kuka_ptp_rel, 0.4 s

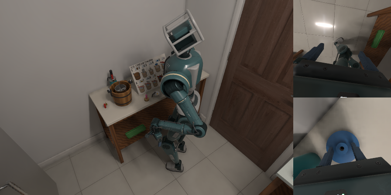R joints 66 88 -129 65 -78 19 -128, 215 -746 789, 12 -33 -94, -95 -32 -1, 57. L joints -45 20 6 127 20 -80 50, 159 302 753, 3 -2 -100, 69 -72 4, 110. Torso joints 468. Base. Camera -63 1069 1939, 24 -69 -68, -96 -28 -6

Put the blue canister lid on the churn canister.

R: PTP_REL {A1 0.08, A2 0.31, A3 0.21, A4 0.31, A5 -0.48, A6 0.02, A7 0.27}
R: GRIP(0.5)
